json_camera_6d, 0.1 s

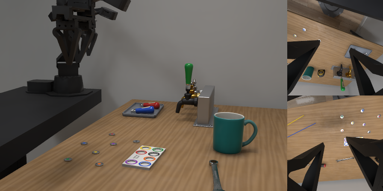R -144 -79 684, -3 98 19, 16 -18 97, 49. L -188 -136 1045, 6 97 22, 19 -23 95, 66. Camera 1105, 1 -98 -19
{"right": {"position": [-0.144, -0.079, 0.684], "rotation": [-0.987, -0.062, 0.146, 0.155, -0.185, 0.971], "gripper": 0.049}, "left": {"position": [-0.188, -0.136, 1.045], "rotation": [-0.981, 0.012, 0.195, 0.187, -0.231, 0.955], "gripper": 0.066}}

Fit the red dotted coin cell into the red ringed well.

{"right": {"position": [-0.139, -0.068, 0.710], "rotation": [-0.997, -0.038, 0.074, 0.080, -0.191, 0.978], "gripper": 0.040}, "left": {"position": [-0.187, -0.136, 1.045], "rotation": [-0.981, 0.012, 0.195, 0.187, -0.231, 0.955], "gripper": 0.066}}
